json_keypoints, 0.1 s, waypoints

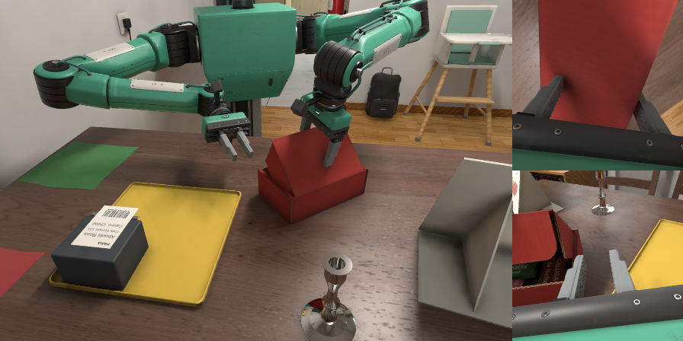R 598 -127 122, 93 21 -30, 24 -97 8, 30. L 633 43 127, -20 -6 -98, -94 -28 21, 85. Base. Camera 1264 -242 504, -82 18 -54, 23 97 -2
{"right": {"points": [486.1, -152.4, 158.3, 591.5, -102.9, 119.9, 603.8, -151.6, 124.0]}, "left": {"points": [656.7, 50.6, 244.4, 583.8, 28.9, 137.9, 682.1, 58.1, 116.2]}, "base": [0.0, 0.0, 0.000]}

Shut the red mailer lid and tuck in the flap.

{"right": {"points": [505.6, -186.2, 165.4, 608.3, -170.8, 100.2, 617.4, -214.4, 123.6]}, "left": {"points": [616.4, 40.1, 222.9, 572.6, 27.1, 100.3, 672.0, 56.8, 105.7]}, "base": [0.0, 0.0, -0.001]}
